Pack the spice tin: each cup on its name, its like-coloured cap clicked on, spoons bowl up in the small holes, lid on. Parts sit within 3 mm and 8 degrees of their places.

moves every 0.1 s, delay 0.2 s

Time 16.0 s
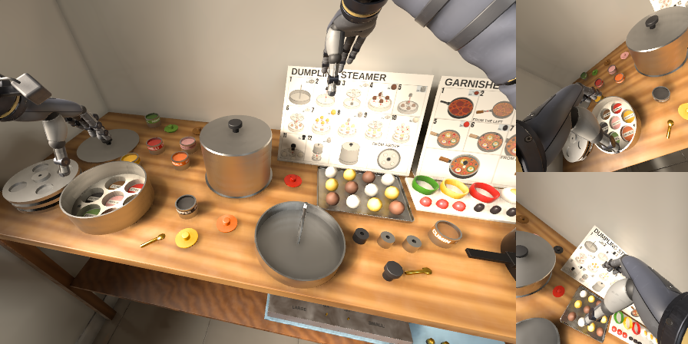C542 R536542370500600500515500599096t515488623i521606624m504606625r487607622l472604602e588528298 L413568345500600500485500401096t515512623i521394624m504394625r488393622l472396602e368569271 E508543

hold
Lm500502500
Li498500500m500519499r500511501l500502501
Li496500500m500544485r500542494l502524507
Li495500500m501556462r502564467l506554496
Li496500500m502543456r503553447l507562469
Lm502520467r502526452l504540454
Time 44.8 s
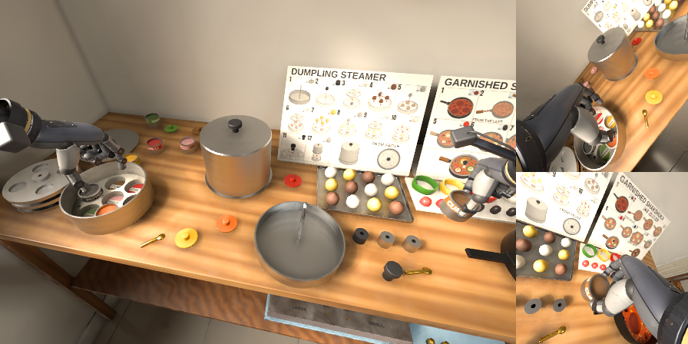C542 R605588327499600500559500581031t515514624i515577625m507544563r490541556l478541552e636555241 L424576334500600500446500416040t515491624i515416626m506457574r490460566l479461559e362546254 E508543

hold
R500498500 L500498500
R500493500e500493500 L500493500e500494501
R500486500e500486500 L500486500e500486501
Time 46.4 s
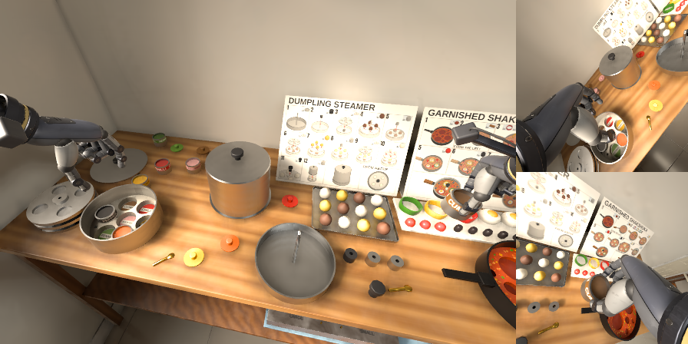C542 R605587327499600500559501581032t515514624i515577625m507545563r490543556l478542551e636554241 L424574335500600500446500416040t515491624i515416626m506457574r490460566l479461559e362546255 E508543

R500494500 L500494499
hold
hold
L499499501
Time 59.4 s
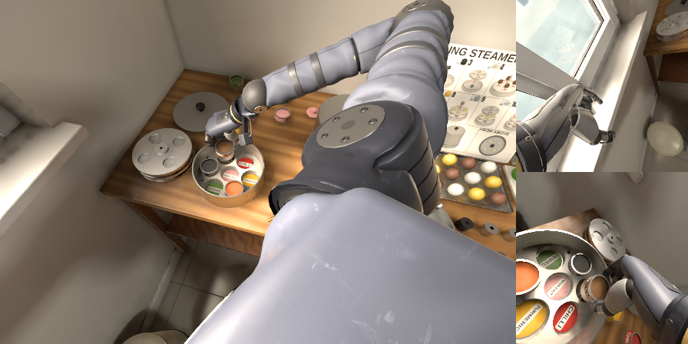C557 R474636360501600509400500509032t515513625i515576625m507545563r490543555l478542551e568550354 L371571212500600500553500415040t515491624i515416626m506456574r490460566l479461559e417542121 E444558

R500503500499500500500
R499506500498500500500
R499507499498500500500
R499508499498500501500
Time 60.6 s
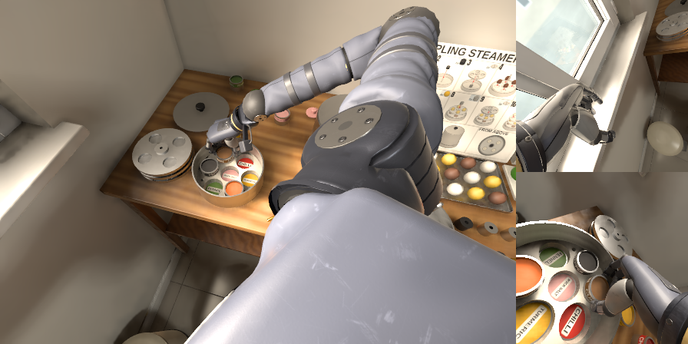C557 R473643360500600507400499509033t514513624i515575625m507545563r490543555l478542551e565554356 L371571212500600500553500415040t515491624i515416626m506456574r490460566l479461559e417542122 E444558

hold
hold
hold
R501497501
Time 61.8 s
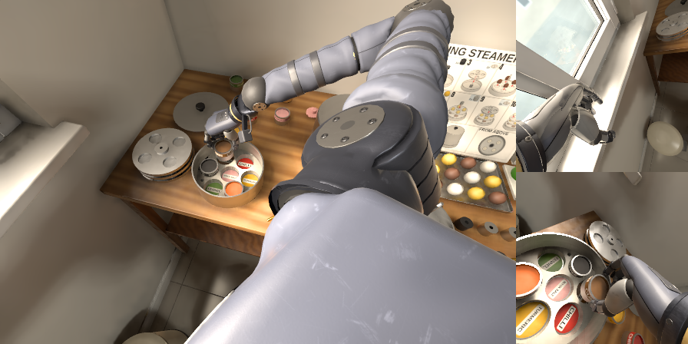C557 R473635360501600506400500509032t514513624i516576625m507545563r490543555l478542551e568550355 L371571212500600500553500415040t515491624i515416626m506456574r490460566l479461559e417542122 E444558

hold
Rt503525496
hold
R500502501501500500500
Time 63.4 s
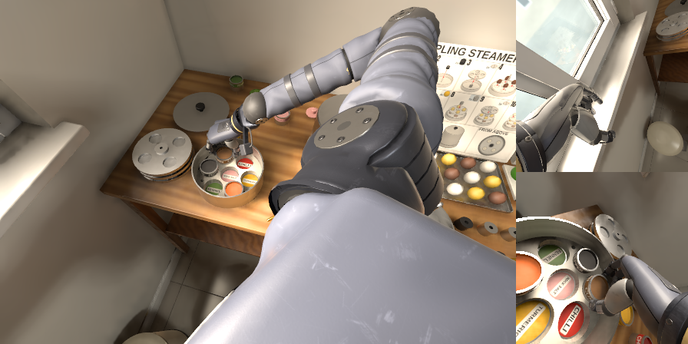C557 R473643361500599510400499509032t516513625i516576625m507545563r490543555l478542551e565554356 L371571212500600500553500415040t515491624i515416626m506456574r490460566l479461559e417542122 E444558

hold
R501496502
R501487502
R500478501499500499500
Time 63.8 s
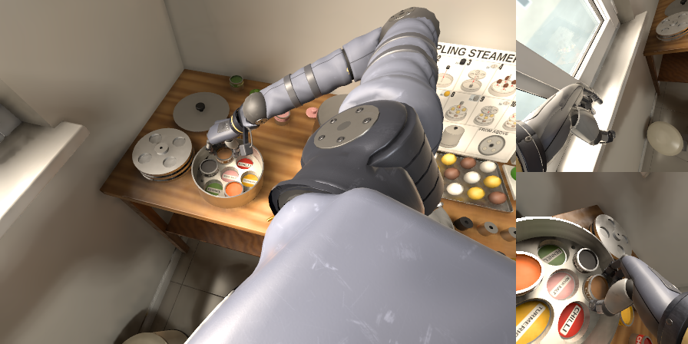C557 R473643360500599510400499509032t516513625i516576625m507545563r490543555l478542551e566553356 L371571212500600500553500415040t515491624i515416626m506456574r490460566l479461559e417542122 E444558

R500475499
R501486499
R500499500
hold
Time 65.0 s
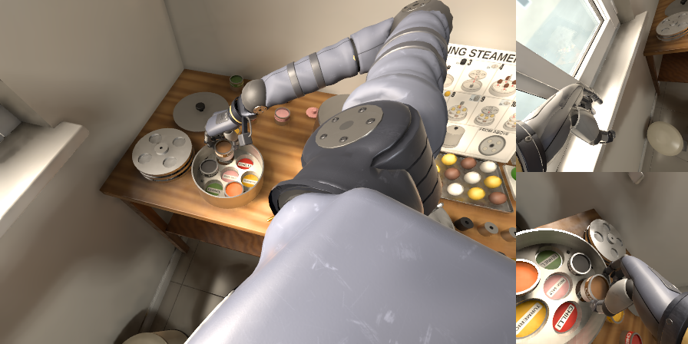C557 R473636360501600509400500509032t515513625i516576625m507545563r490543555l478542551e568551354 L371571212500600500553500415040t515491624i515416626m506456574r490460566l479461559e417542121 E444558

R500506498
R500507499
R500509500501500500500
R500510499502500500500
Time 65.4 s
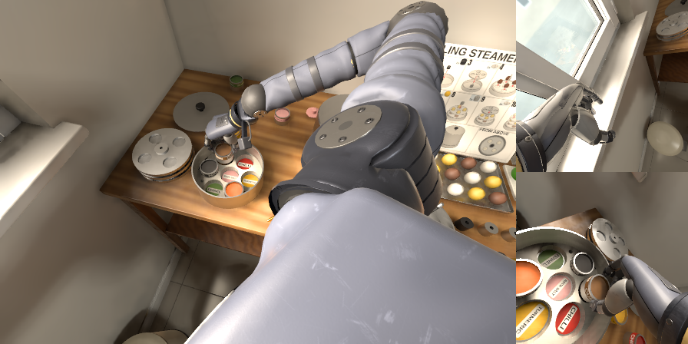C557 R473639359501600509400500509032t515513625i516576625m507545563r490543555l478542551e567552355 L371571212500600500553500415040t515491624i515416626m506456574r490460566l479461559e417542121 E444558

R500509499503500500500
R500507499503500500500
R500505499503500500500
R500503499
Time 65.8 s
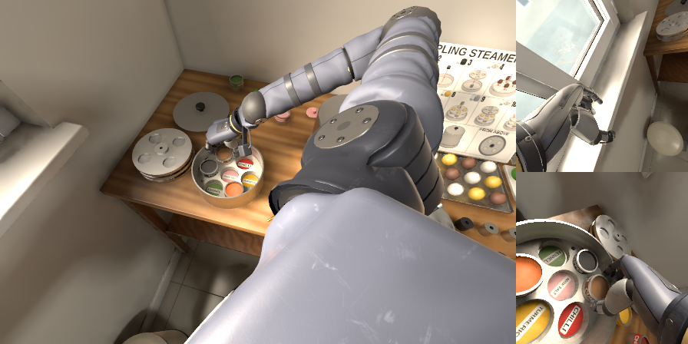C557 R473642359501599512400500509032t515513625i516576625m507545563r490543555l478542551e566553355 L371571212500600500553500415040t515491624i515416626m506456574r490460566l479461559e417542121 E444558

R500501499501500500500
Rt503525495
hold
hold
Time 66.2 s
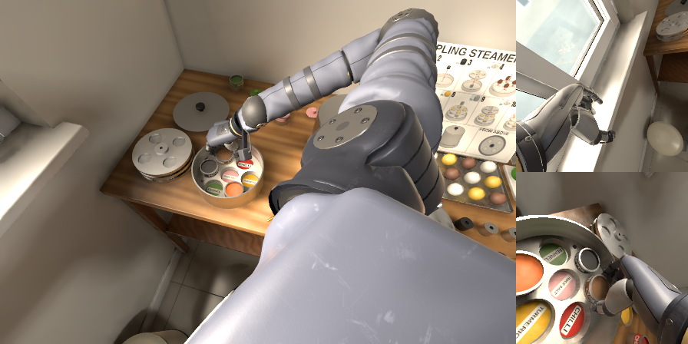C557 R473643359501599515400500509032t514514624i516576625m507545563r490543555l478542551e565554355 L371571212500600500553500415040t515491624i515416626m506456574r490460566l479461559e417542121 E444558

R500500500t502513498i501488498
R500499500t499500500i500499500
R500498500t499499500i500501500
R500494500t499497500i500503500
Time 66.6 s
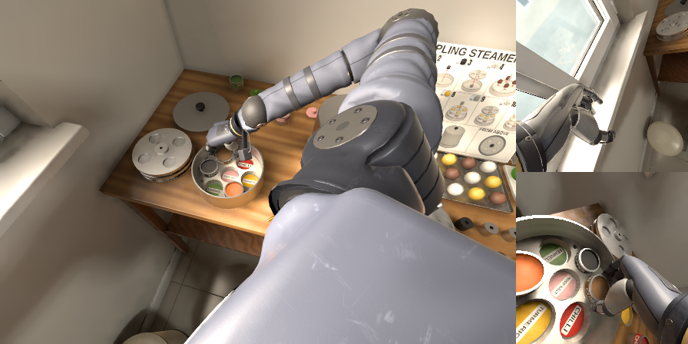C557 R473643359501599515400500509033t515513624i515577625m507545563r490543555l478542551e565554355 L371571212500600500553500415040t515491624i515416626m506456574r490460566l479461559e417542121 E444558

R500481502t500497500i500504500
R501468505t500499500i500501500
R501461516t500494500i500507500m500499504r500499502l500499501
R502460528500501500500t501496500i500507500m500499506r500498506l501497503
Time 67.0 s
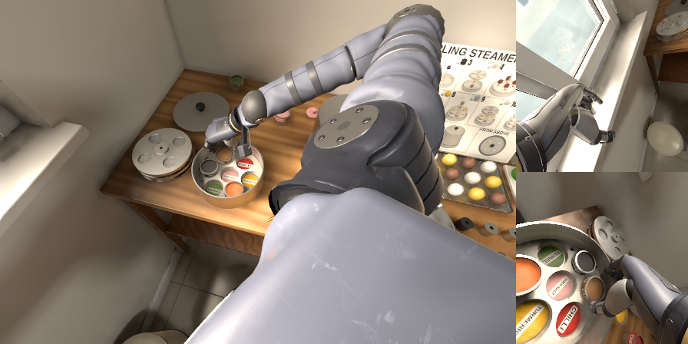C557 R473636360501599515400500509038t514509624i515580625m507545563r490543555l478542551e568551354 L371571212500600500553500415040t515491624i515416626m506456574r490460566l479461559e417542121 E444558

R502468536500506500500t501497500r500498504l501498506
R501480539499511500500m500500506r500500505l501499504
R501488541499515500500m500499505r500499505l500500502
R501492543499518500500m500499505l500500502
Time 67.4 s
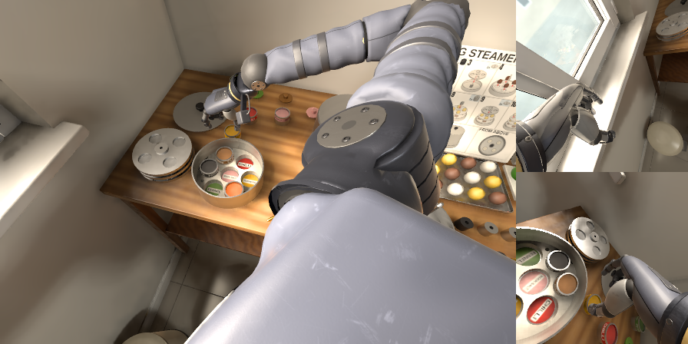C557 R474622374502599514401500517045t515506624i515587625m507544569r490541560l478540555e571546353 L371571212500600500553500415040t515491624i515416626m506456574r490460566l479461559e417542121 E444558

R502495544499520500500
R502497544500520500500r500500502
R502499544500519500500l500500502
R502499544500519501500
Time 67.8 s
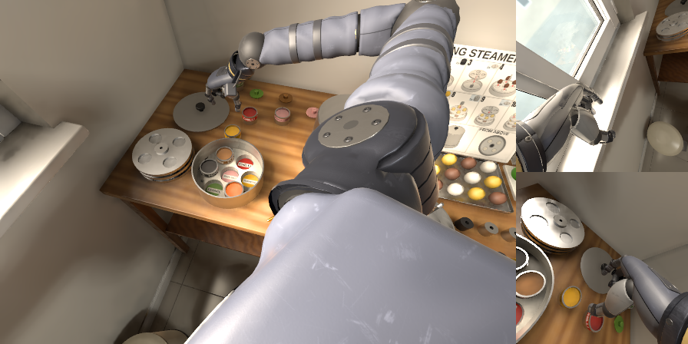C557 R475620393506599511410500544044t515506624i515587625m507543574r490540565l478540557e567549355 L371571212500600500553500415040t515491624i515416626m506456574r490460566l479461559e417542121 E444558

R502499545500519501500
R502500544500519500500
R502500544500520500500l501499501
R502501544500520501500
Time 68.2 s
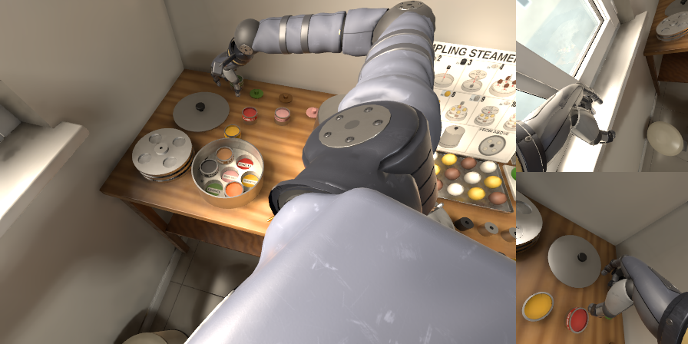C557 R476619412508599508426500568044t515506624i515587625m507543574r490540566l478540559e561553358 L371571212500600500553500415040t515491624i515416626m506456574r490460566l479461559e417542121 E444558

R502502544500519501500e475511508
R502503544500519500500e471510508
R501506544501519500500e466511508
R501510542501518501500
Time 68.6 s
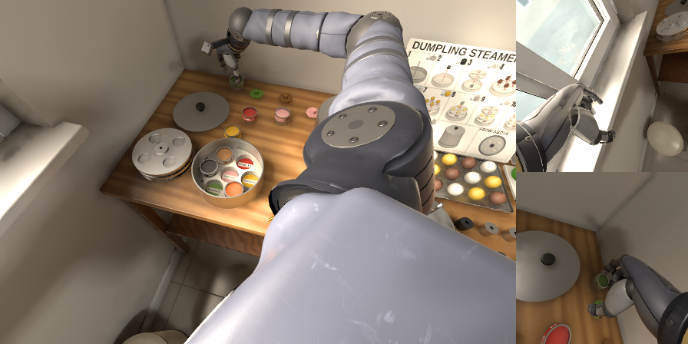C557 R477620431509600504449501586044t515506624i515587625m507543574r490540566l479539560e550558361 L371571212500600500553500415040t515491624i515416626m506456574r490460566l479461559e417542121 E444558

R502517539501512500500
R502523535501505500500
R501525522501501500500
R500524509
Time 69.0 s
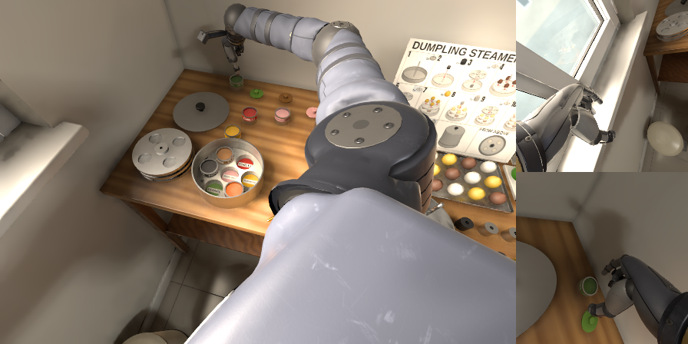C557 R478627448509600503466501594044t515506624i515587625m507543574r490540566l479539560e534564363 L371571212500600500553500415040t515491624i515416626m506456574r490460566l479461559e417542121 E444558

R500515502
hold
hold
hold
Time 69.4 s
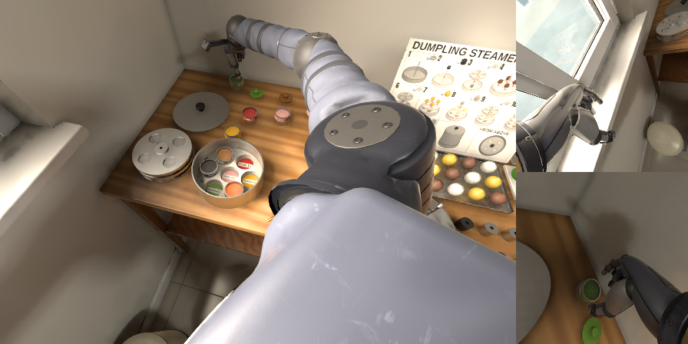C557 R478634450509600503466500594044t515506624i515587625m507543574r490540566l479539560e529567363 L371571212500600500553500415040t515491624i515416626m506456574r490460566l479461559e417542121 E444558

R501511502
R502521503
R501524502
R501519501t500504500i500495500
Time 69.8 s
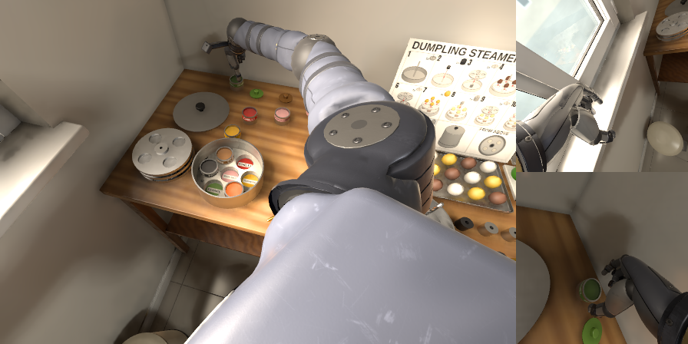C557 R478638451509600503466500594044t515506624i515587625m507543574r490540566l479539560e527570362 L371571212500600500553500415040t515491624i515416626m506456574r490460566l479461559e417542121 E444558

R500512500t500511500i500488500
R500505499t500511500i500488500
R500501500t500510500i500488500
Rt500501500i500497500
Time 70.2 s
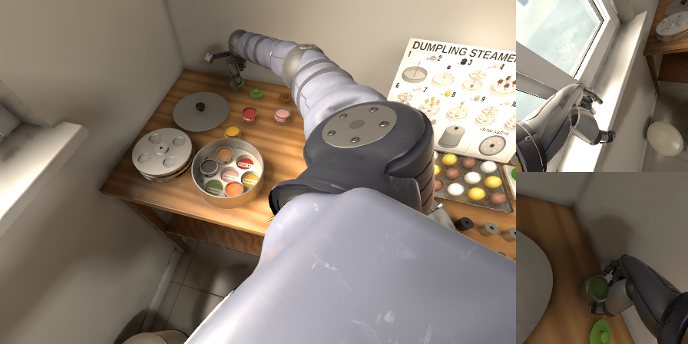C557 R479644451509600504465500594033t515513625i515579625m507543574r490540566l479539560e524572361 L371571212500600500553500415040t515491624i515416626m506456574r490460566l479461559e417542121 E444558

Rt501510499i501489498m500500498r500500498l500501498
Rt501519497i502481496m500500497r500500497l501500497
R500499500t502523496i503478495m500500497 L500498500
R500492498t502525495i503477495m500500497r500500497l501500497 L502490502500503500500
R498485495i503476495m500500497r500500497 L505482507500505500500
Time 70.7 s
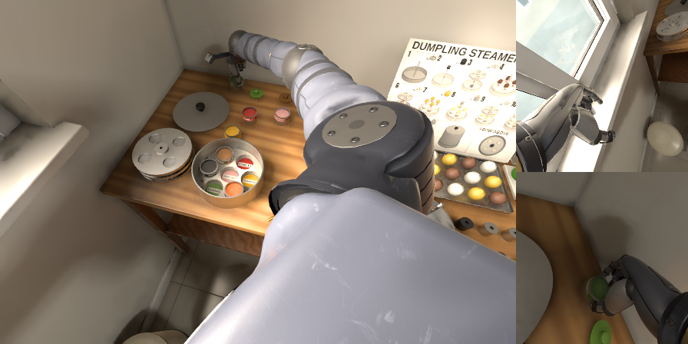C557 R479644451509600504466500594032t515513625i515577625m507543572r490540564l479539558e524572361 L372571212500600500553500415040t515491624i515416626m506456574r490460566l479461559e417542121 E444558

R494483484500497501500m500500497l500500498 L512480518500508500500
R488484470499495501500m500500497r500500497l500500498 L520484530500511500500
R485486458499494501500e534486501 L525492537499513500500
R482486452499493501500m500500497r500501497l500501498 L525499538500512500500
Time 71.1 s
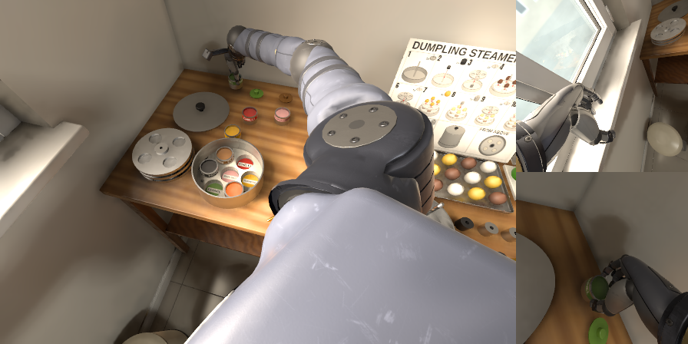C557 R477638446508600504463499593031t515515624i516577626m507543568r490540561l479539555e534569362 L375564217500600500545500410040t515491624i515416626m506457574r490460566l479461559e409545127 E444558

R481486450499492501500 L520506529500509500500
R481486449498492501500m500500497r500501498l500501498 L513509518500506500500
R481486449498492502500 L506506508
R481486449499492502500m500501498r499501498l500501499
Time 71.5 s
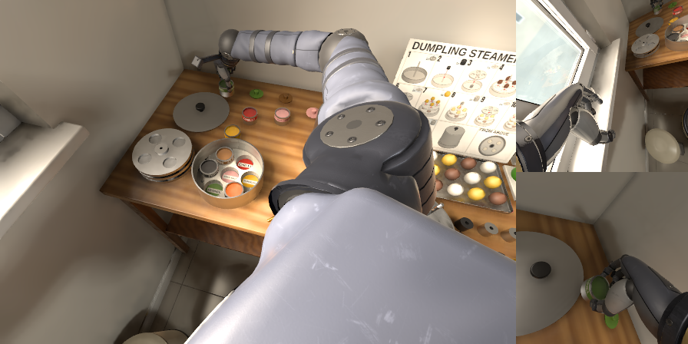C557 R469633426506600504454499589031t515515624i516577626m507543565r490541558l479540553e545564361 L385564231500600499530499405040t515491624i515416626m506456574r490460566l479461559e400550136 E444558

R481486449499493501500 L500500499500501500500
R480486450498493501500
R480486451498492501500m500501499r500502499l500501499
R480487451498492501500e499498501
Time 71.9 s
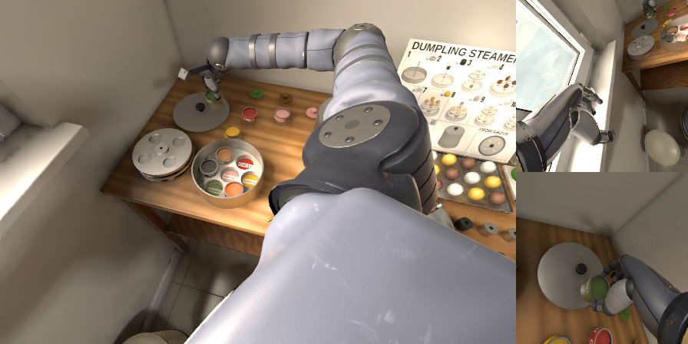C557 R460626404504600503444499583031t515515624i516577626m507544563r490542556l478541551e549562361 L385565233500600499528500404040t515491624i515416626m506456574r490460566l479461559e399550137 E444558

R481486450498492501500e495498502
R481486450499492501500e492501502
R481486451499493501500e489504502
R482488454498493501500e486505502
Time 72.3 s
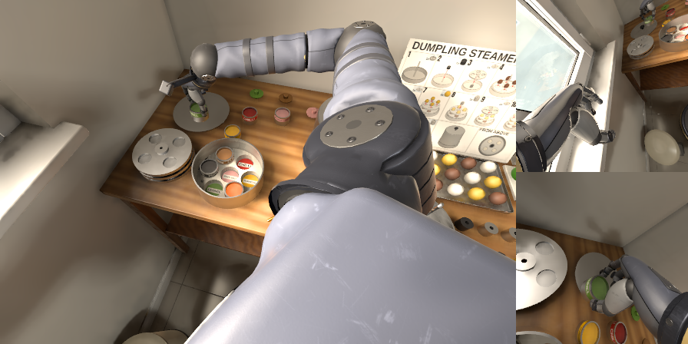C557 R452620383502600502435500576031t515515624i516577626m507545562r490543555l478542551e547562361 L385565233500600499528500404040t515491624i515416626m506456574r490460566l479461559e399550137 E444558

R486490464498494501500e488503502
R491493475499496501500
R495497487
hold
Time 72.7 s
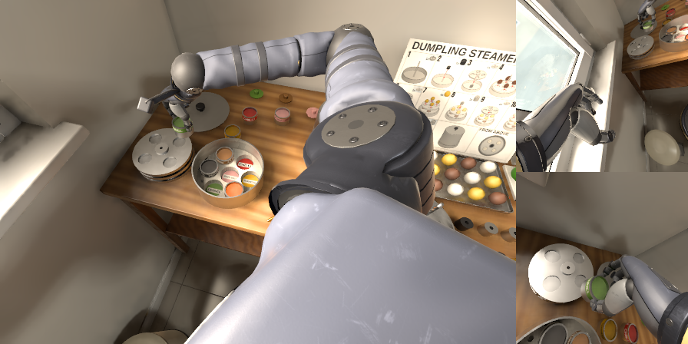C557 R446616367500600501429500570031t515515624i516577626m507545562r490543555l478542550e543563362 L385565233500600499528500404040t515491624i515416626m506456574r490460566l479461559e399550137 E444558

hold
hold
R500499500
R500494500e500494500 L500495500e501493498
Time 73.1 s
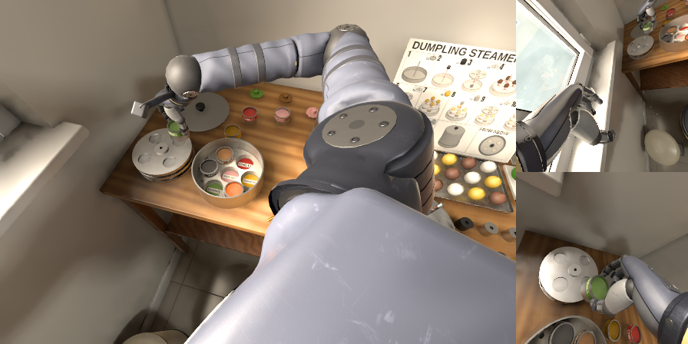C557 R444615363500600500428500569031t515515624i516577626m507545562r490543555l478542550e542564362 L385565233500600499528500404040t515491624i515416626m506456574r490460566l479461559e399550137 E444558

R500486500e500486500 L500487500e501485498
R500479500t503523496e500479500 L501479499e501479499
R501478500e500477500 L501478499e501478499
R501481500e500481500 L501482500e501481499
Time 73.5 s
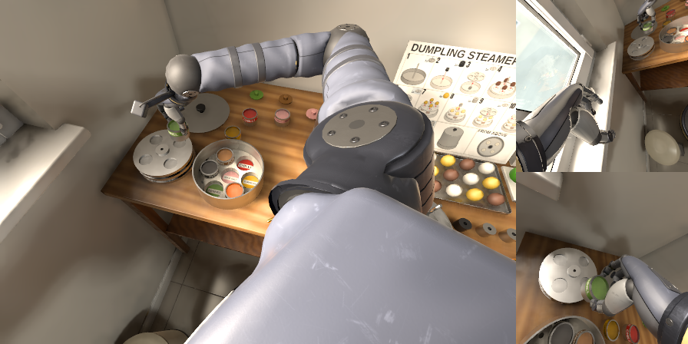C557 R444615363500600500428500569031t515515624i516577626m507545562r490543555l478542550e542562362 L385565233500600500528500404040t515491624i515416626m506456574r490460566l479461559e400548137 E444558

R500489500e500489500 L500489500e500488499
hold
hold
hold
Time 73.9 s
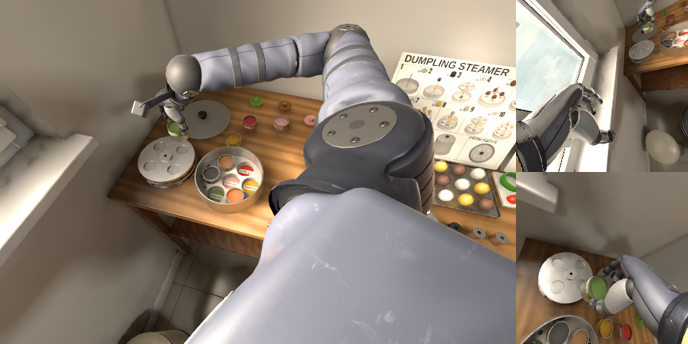C557 R444615363500600500428500569032t516514624i516577626m507545562r490543555l478542550e542564362 L386565232500600500528500404040t515491624i515416626m506456574r490460566l479461559e400549137 E444558

hold
hold
B500500495
B500500481
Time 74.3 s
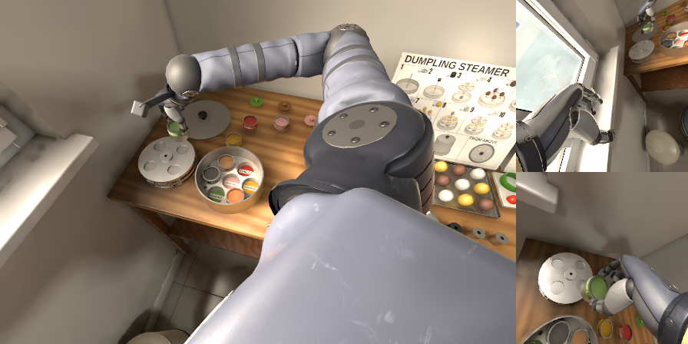C557 R444615363500600500428500569032t516514624i516577626m507545562r490543555l478542550e542563362 L386565232500600500528500404040t515491624i515416626m506456574r490460566l479461559e400549137 E444558

R501500500 L500500501 B500500462
R502500501 B500500450
L502500503 B500500449
L501500502500500500500 B500500459
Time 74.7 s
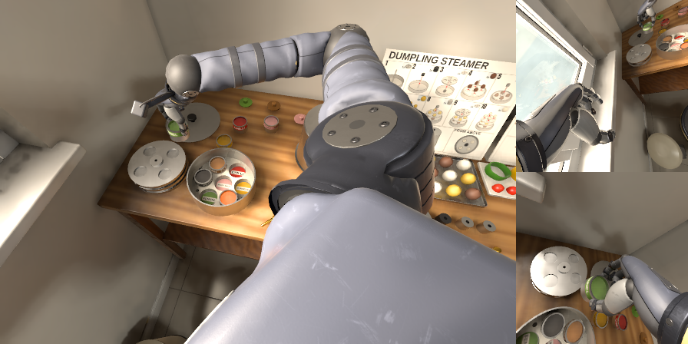C557 R444615363500600500428500569032t517514624i516577626m507545562r490543555l478542550e542563363 L386565233500600500528500404040t515491624i515416626m506456574r490460566l479461559e400549137 E444558

L500500499 B500500477
hold
R498499497 L499500495
L499500497
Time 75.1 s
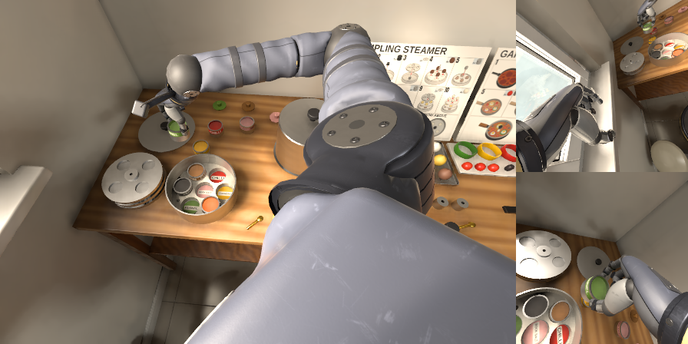C557 R444615363500600500428500569032t517514624i516577626m507545562r490543555l478542550e542563362 L385565233500600499528500404040t515491624i515416626m506456574r490460566l479461559e399549137 E444558

hold
hold
hold
R500499500
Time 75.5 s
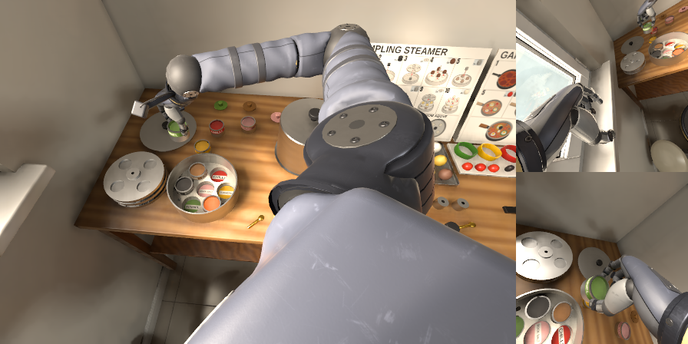C557 R444615363500600500428500569032t517514624i516577626m507545562r490543555l478542550e542563362 L385565232500600500528500404040t515491624i515416626m506456574r490460566l479461559e400549137 E444558

hold
hold
R500501499t500524495
R502505492500499500500
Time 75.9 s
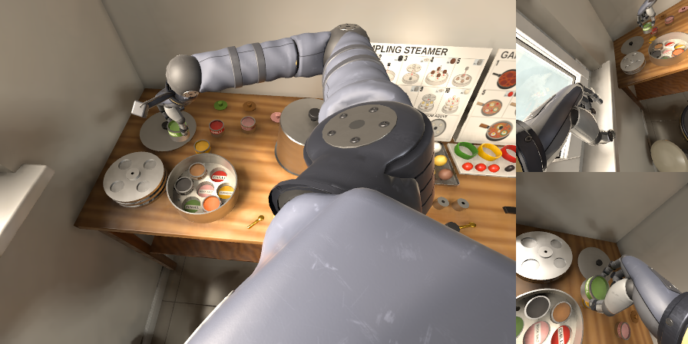C557 R444615363500600500428500569032t517514624i516577626m507545562r490543555l478542550e542563362 L386565233500600500528500404040t515491624i515416626m506456574r490460566l479461559e400549137 E444558

R503511481501498499500
R503518469502497498500
R504524459502496498500
R505527455502495498500
